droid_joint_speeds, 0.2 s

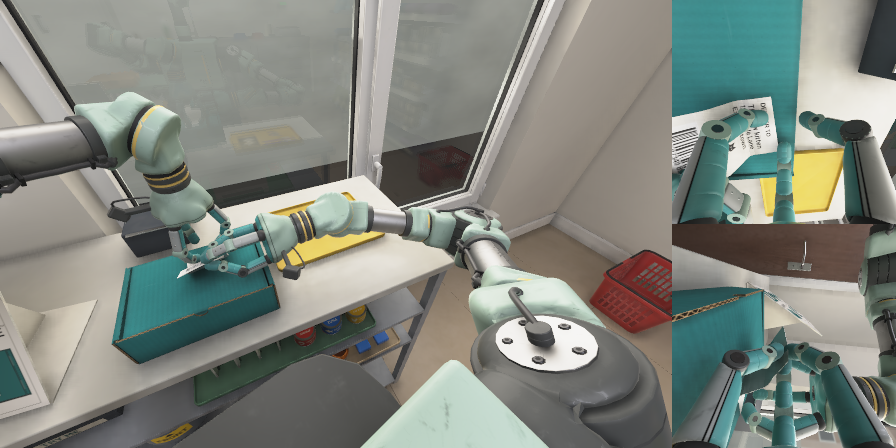R joints 52 53 -58 118 -54 32 135, 458 -51 956, 17 98 -5, 43 -3 90, 0, tips 0 -8 146, 6 4 146, -6 3 146. L joints 110 2 -107 72 -98 95 57, 546 -48 919, 7 -1 -100, 94 34 6, 40, tips 0 28 146, 25 -14 147, -24 -14 147. Torso joints 242. Base. Camera 95 -52 1287, 61 -44 -65, -59 -81 0

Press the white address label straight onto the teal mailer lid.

[0.01, 0.00, -0.01, 0.00, -0.01, -0.01, 0.01, 1.00, 0.000, 0.000, 0.000, 0.000, 0.000, 0.000, 0.000, 0.000, 0.000, 0.07, 0.28, -0.04, 0.13, 0.01, 0.02, -0.17, 0.70, 0.000, 0.000, 0.000, -0.005, 0.001, -0.004, 0.000, 0.000, 0.000, 0.000, 0.000, 0.000, 0.00]
